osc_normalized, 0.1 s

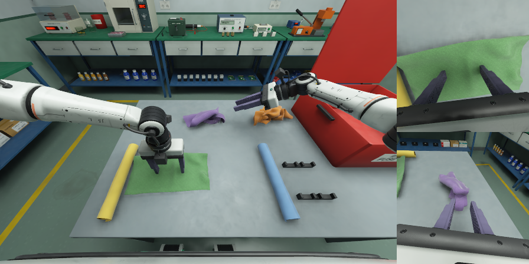R 667 -190 912, 28 77 -57, 94 -35 0, 39. L 385 111 814, 0 0 -100, 3 -100 0, 89. Base. Head 0 48. Camera 148 0 1299, 67 0 -74, 0 -100 0

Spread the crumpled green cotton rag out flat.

[0.000, 0.000, 0.000, 0.000, 0.000, 0.000, 0.39, 0.000, 0.000, 0.000, 0.000, 0.000, 0.000, -0.22, 0.000, 0.000, 0.000, 0.000, 0.000]
